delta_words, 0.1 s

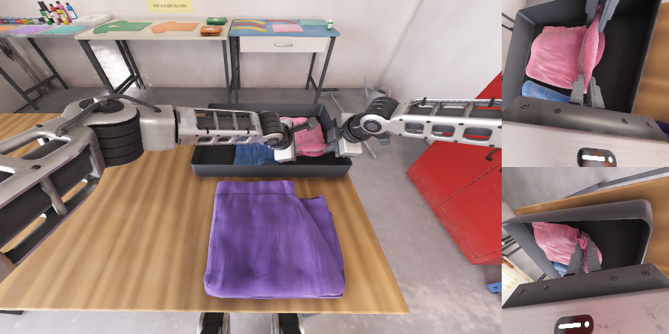R 246 404 449, -14 86 48, -1 49 -87, 8. L 140 407 444, 49 73 48, 3 53 -85, 8. Base. Head 0 48. Camera 463, 0 74 67, 100 0 0

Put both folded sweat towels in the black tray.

R right 1 down 6 near 6 tipnear 2 close 3 L down 6 near 6 tipnear 2 close 3
